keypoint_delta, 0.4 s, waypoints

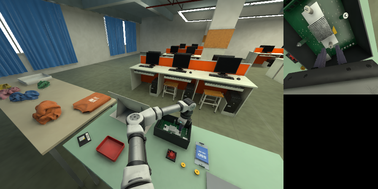R 299 583 488, 0 100 1, 71 -1 71, 28. Base. Camera 672, 0 51 86, 100 0 0

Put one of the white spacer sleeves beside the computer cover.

R501533501500499499500500499 B500500500
